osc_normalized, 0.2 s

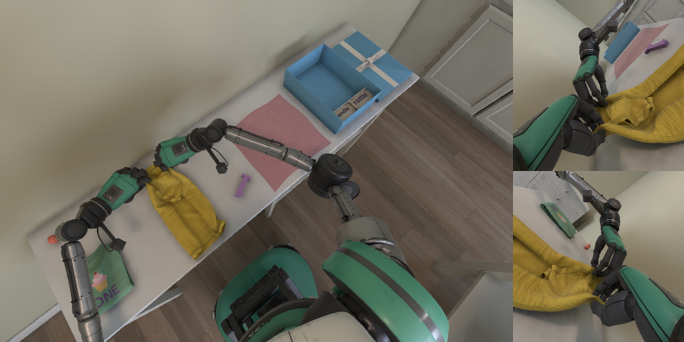R 631 -45 66, 35 33 -88, 12 91 39, 1, tips 16 42 122, 21 58 126, 4 58 125, -12 54 122, -28 55 109. L 631 47 68, 34 -34 -87, -13 90 -41, 1, tips 16 -43 122, 21 -58 125, 4 -58 124, -12 -55 122, -27 -56 109. Base. Camera 250 -86 759, 26 -22 -94, -64 -77 1

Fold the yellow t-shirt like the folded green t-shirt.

[-0.069, -0.001, 0.081, -0.014, -0.138, -0.003, 0.99, 0.000, 0.006, -0.002, 0.000, 0.000, 0.000, 0.000, 0.000, 0.000, 0.000, 0.000, 0.000, -0.001, -0.006, 0.000, -0.073, 0.005, 0.082, 0.010, -0.135, 0.006, 0.99, 0.000, 0.000, 0.000, 0.000, 0.000, 0.000, 0.000, 0.000, 0.000, 0.000, 0.008, 0.000, 0.000, 0.000, 0.000, 0.000, 0.000, 0.000]
